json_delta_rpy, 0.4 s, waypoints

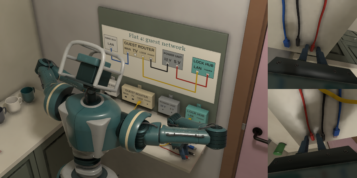R 305 -337 18, -1 -32 -95, 100 0 -1, 26. L 303 287 17, 0 31 -95, -100 0 0, 27. Base. Camera -884 -794 1284, 70 44 -56, 52 -85 -2

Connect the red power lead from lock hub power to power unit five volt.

{"right": {"position": {"x": -1.0, "y": 0.3, "z": -4.0}, "rotation": {"roll": 0.1, "pitch": 0.0, "yaw": 0.1}}, "left": {"position": {"x": 0.2, "y": 0.0, "z": -3.8}, "rotation": {"roll": -0.1, "pitch": -0.1, "yaw": 0.0}}, "base": {"forward": -0.1, "left": 0.0, "turn_left": 0.0}}
